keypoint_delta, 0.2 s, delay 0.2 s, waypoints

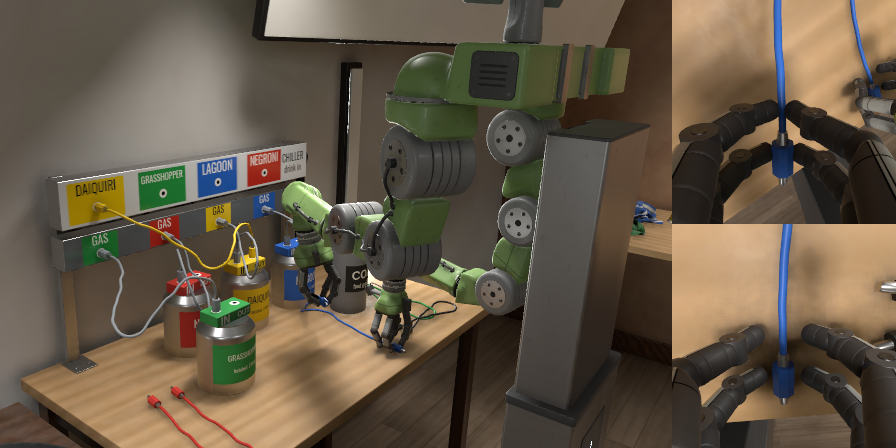R 170 751 1470, 1 100 -1, 67 0 74, 26, tips 18 -22 147, 18 21 147, -18 21 147, -18 -22 147. L -14 613 1430, 21 98 1, 94 -21 26, 3, tips 18 7 148, 18 -11 148, -18 -15 146, -18 13 146. Base. Camera 767, 1 28 96, 100 -4 0

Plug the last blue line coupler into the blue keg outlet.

R500504499500500500501500500t500500500i500500500m500500500r500500500 L500501501496500499504498501t500480490i500528486m500522490r500478490 B500500500
